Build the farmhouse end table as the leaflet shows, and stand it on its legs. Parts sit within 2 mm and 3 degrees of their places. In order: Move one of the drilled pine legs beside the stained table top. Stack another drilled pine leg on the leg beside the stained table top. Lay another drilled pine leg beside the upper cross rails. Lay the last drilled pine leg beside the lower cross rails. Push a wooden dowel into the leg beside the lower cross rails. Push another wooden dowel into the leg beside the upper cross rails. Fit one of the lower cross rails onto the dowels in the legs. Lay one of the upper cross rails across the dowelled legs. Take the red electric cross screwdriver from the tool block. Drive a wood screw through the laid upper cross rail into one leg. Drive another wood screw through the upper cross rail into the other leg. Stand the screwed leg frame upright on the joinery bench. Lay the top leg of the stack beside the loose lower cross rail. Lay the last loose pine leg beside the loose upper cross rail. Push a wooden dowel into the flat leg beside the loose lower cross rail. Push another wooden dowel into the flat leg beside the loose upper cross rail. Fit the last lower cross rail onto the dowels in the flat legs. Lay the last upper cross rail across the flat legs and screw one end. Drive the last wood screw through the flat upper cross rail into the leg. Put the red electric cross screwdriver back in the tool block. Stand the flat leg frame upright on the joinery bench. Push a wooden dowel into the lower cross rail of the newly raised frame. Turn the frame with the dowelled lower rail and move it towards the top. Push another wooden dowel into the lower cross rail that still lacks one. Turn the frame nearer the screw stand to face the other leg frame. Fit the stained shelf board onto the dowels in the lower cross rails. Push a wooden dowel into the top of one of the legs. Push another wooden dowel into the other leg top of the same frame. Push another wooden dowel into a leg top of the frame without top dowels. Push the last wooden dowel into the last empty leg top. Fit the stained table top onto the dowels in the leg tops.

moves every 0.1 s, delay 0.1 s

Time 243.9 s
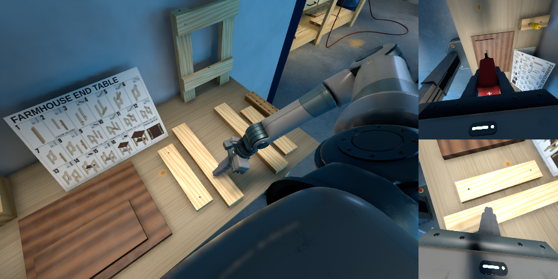C554 R500690345450586491481500598000e597576362 L359577244524595520434500575042e354541152 E459554

hold
hold
hold
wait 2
R502508499
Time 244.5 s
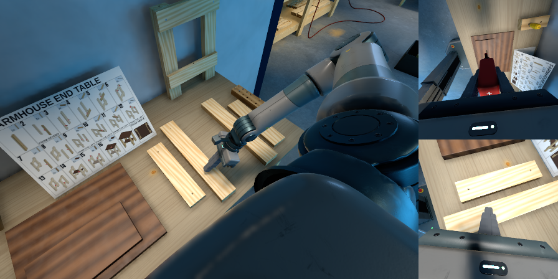C554 R497690345450586489478500598000e594576365 L358577240523595521432500574042e357541148 E458554

R502501499
R502489500
R503478501500501499540
R508473507500503498540
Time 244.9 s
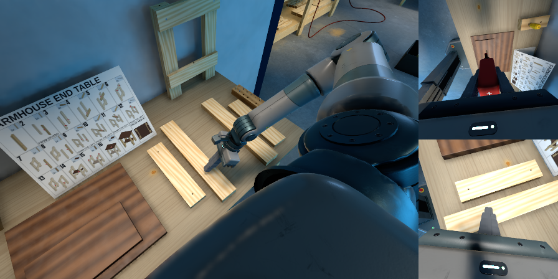C555 R498687344451587489478500598006e595575363 L359576240523595521432501574042e357540146 E458554

R515476515499507497540
R524485528498512494540e514478496
R532492540497517492540
R541497553496521490527
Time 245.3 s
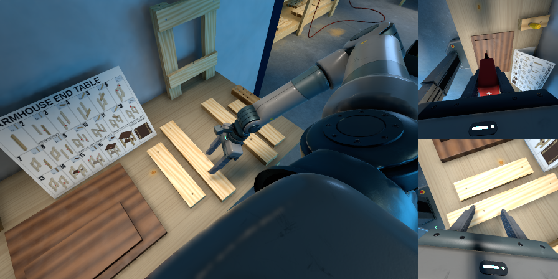C555 R503682351455589493489502599086e600568362 L359576240523595521432500573042e357540147 E458554

R548498561496525488500
R554498566496527487500
R556497567496528486500
R557497568495529486500
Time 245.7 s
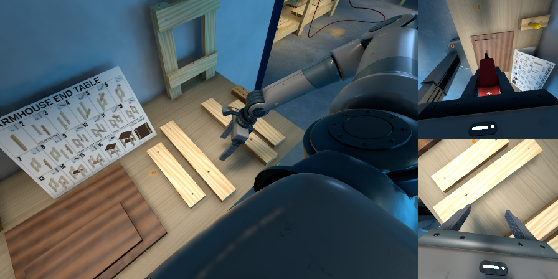C555 R519681371466594499517507598103e606563358 L359576240523595521432500574042e357540147 E458554

R556496568495529486500
R556496568495529486500
R556496567496529486500
R556496566496529486500e490498508
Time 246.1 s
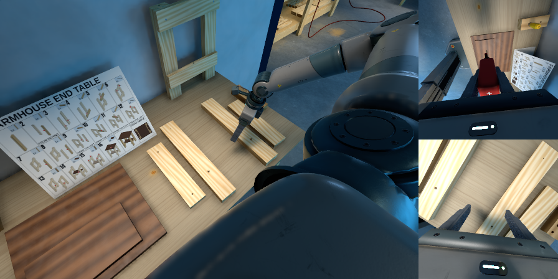C555 R536680392480598502547508588103e607561358 L359576240523595521432500573042e357540147 E458554

R555496564496528486500e485500511
R550496559496526487500e481501513
R543496551497522489500
R533497538498517491500
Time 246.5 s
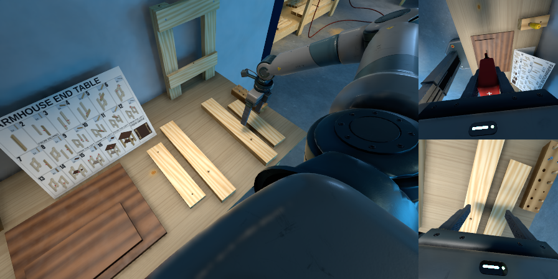C555 R551680411494600501571504571103e603562361 L359577240523595521432500574042e357541146 E458554

R523497526499511494500
R514498514500507496500
hold
R503499502
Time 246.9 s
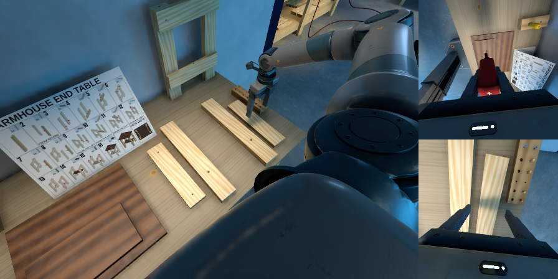C555 R557680418500600500578501563103e600563362 L359577240523595521432500574042e357541146 E458554

hold
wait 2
R500504499500500500497
R501509498500500500497
R501520497
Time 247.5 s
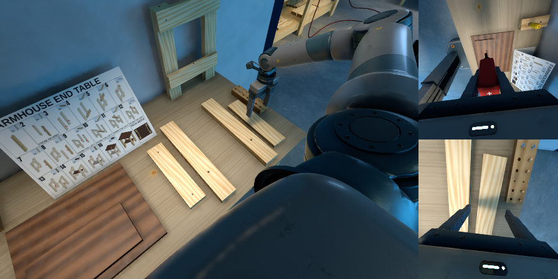C555 R557680418500600500578500563100e599563363 L359577240523595521432500574042e357541146 E458554

R502529497
R502534496
R502535497
R501533498
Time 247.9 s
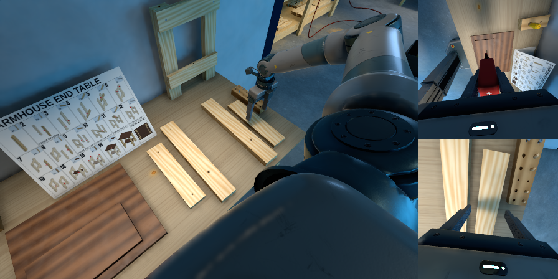C555 R558689417500600500578500563100e596568364 L359577240523595521432500574042e357541146 E458554

R501531498
R501526499e484512506
R500520499e487510505
R501512499
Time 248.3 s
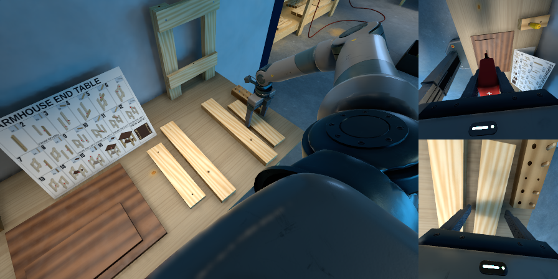C555 R558698417500600500578500562100e591572366 L359577240523595521432500574042e357541146 E458554

hold
hold
R501500500500500500460
R500499500500500500460
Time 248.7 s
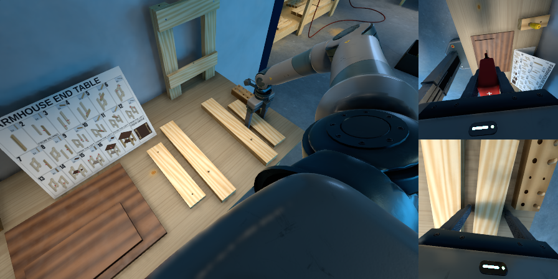C555 R558700417500600500578500563100e591572366 L359577240523595521432500574042e357541146 E458554

R500499500500500500460
R500499499500500500490
R500499499500500500490
R500499499500500500490
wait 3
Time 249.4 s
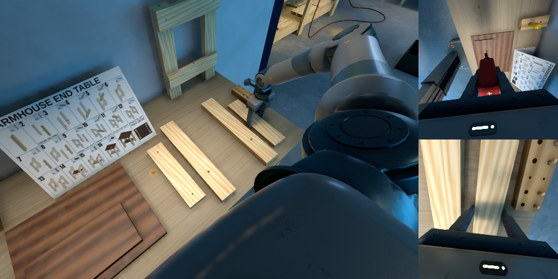C555 R558700417500600500578500563077e590572366 L359577240523595521432500574042e357541146 E458554

hold
R501493499
R501486499
R500477499
R499470498501498500500
R496467495500496500500
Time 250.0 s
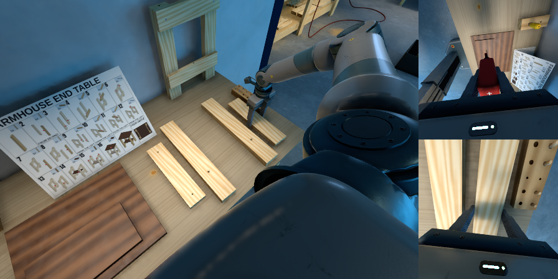C555 R558695417500600500578500563077e593569365 L359577240523595521432500574042e357540146 E458554

R493469493500492500500
R487475488500487501500
R482482483500481500500
R474485476500473500500
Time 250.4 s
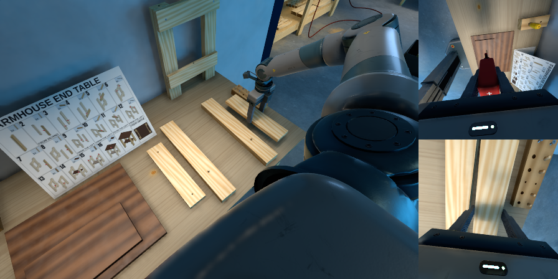C555 R554687414500600500570500572077e597565364 L359577240523595521432500574042e357541146 E458554

R467485470500466500500
R462484466500461500500
R459483463500458500500
R458483462499457500500e493495505
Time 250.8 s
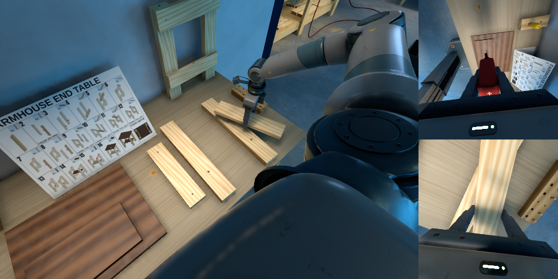C555 R544683405501600501537499593077e598564363 L359577240523595521432500574042e357540146 E458554

R457483462499456500500e489497507
R457485461499456500500e487498508
R457487461499456500500e485498509
R458490461500457501500
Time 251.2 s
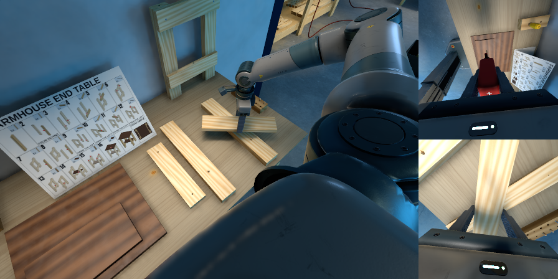C555 R531679393501600500490500600077e595563365 L359577240523595521432500574042e357540146 E458554

R458492463500457501500
R462494465500461500500
R466496470499466500500
R475497477499474500500
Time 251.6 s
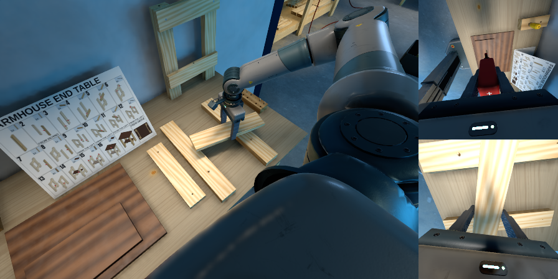C555 R518677382500600501449500586077e589564369 L359577240523595521432500574042e357541146 E458554

R483498484499482500500
R491499490
R496499495500495500500
hold
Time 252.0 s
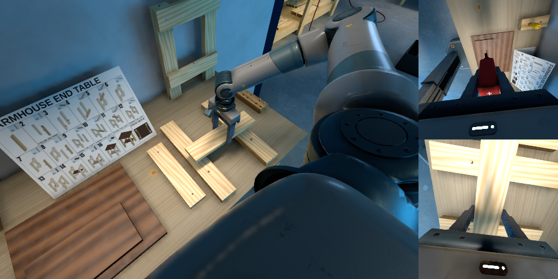C555 R514677378501600500436500577077e586565370 L359577240523595521432500574042e357541146 E458554

hold
hold
R503501496
R507504491
R514510483
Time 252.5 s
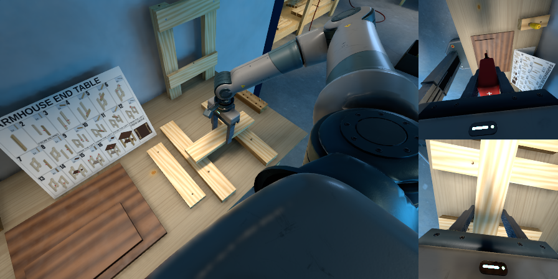C555 R514677378501600500436500577077e586565370 L359577240523595521432500574042e357541146 E458554

R520515475
R524519470e513506493
R525520469e512506493
R522520474e508505495
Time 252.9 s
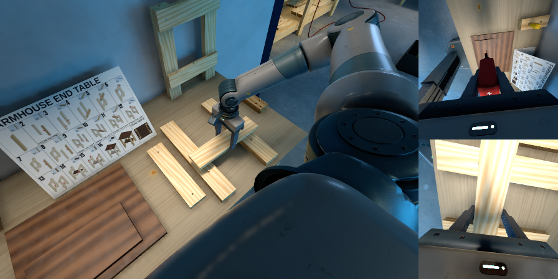C555 R519682371501600500436500577077e590567368 L359577240523595521432500574042e357541146 E458554

R516518480500499500500
R510516488
R505513494
R502510497
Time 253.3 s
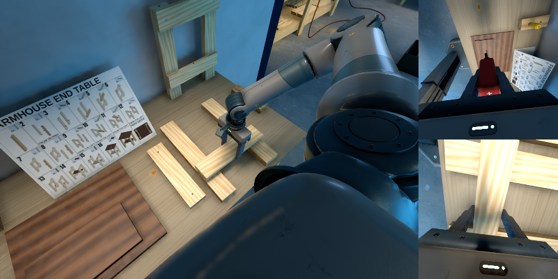C555 R524689365501600500435500576077e591569367 L359577240523595521432500574042e357541146 E458554

R501507499
R500504499
hold
hold
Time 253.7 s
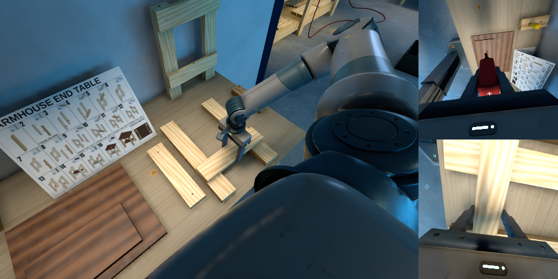C555 R524691365501600501435500576077e590570368 L359577240523595521432500574042e357541147 E458554

hold
R500499499
R500496499
R500493499
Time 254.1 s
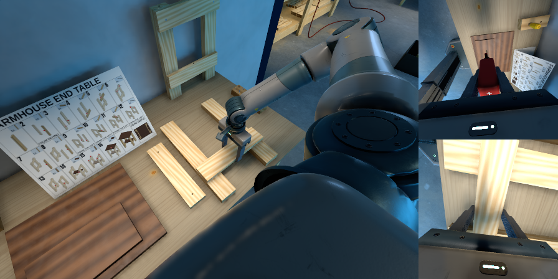C555 R524691365501600501435500576077e590569367 L359577240523595521432500574042e357541146 E458554

R500490499
R500490499
hold
hold
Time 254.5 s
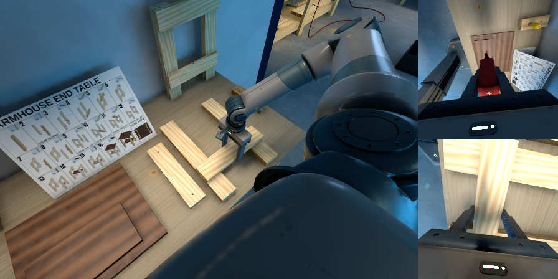C555 R524689365502600501435500576077e590569367 L359577240523595521432500574042e357541146 E458554

hold
hold
R500501498499501503500
R500504498498501504500
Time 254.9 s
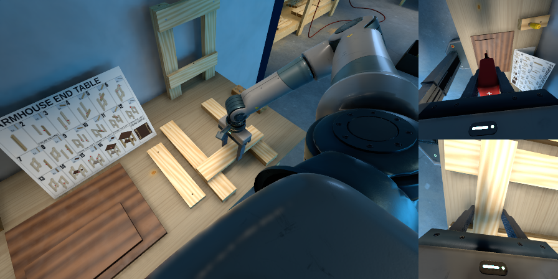C555 R524689365501600501435500576077e590569367 L359577240523595521432500574042e357541146 E458554

R500506498
R500505499
R500503499
hold
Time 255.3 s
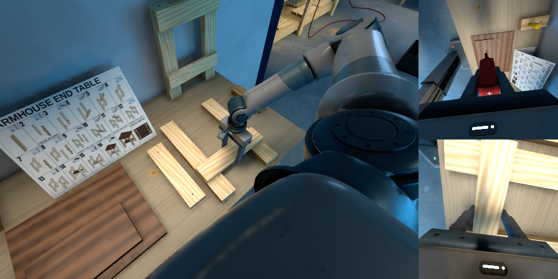C555 R524691364498600499436500576077e591569367 L359577240523595521432500574042e357541146 E458554

hold
R501497499
R501494499
R501491499
R500489499
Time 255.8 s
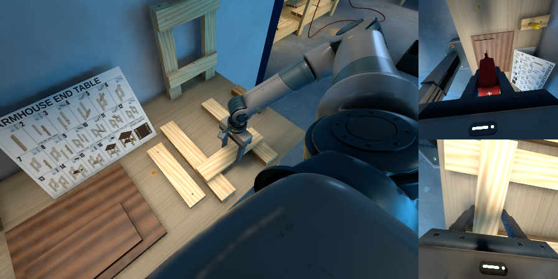C555 R524690364499600499436500577077e591569367 L359577240523595521432500574042e357541146 E458554

hold
hold
hold
hold
